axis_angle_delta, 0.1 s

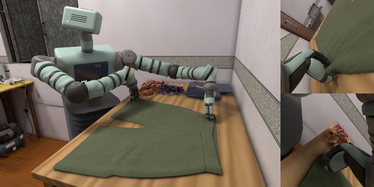R 242 209 791, 0 0 -100, -64 77 0, 7, tips 13 33 101, 18 50 104, 4 53 104. L 645 385 794, 11 8 -99, -67 74 -1, 33, tips 12 -16 104, 17 -60 104, 3 -63 105. Base. Camera 1142 -241 1160, -83 46 -31, 49 87 -4

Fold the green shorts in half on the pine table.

right position: 0.1 0.0 -0.1; gripper: 1.1; thumb: 0.0 -0.4 0.2; index: 0.0 0.0 0.1; middle: 0.0 0.0 0.1
left position: 0.1 0.0 -0.4; rotation: 0.71 0.70 0.07 0.4; gripper: 3.5; thumb: 0.0 -0.3 0.0; index: 0.0 -0.3 0.1; middle: 0.0 -0.1 0.0
base: 0.0 0.0 0.0
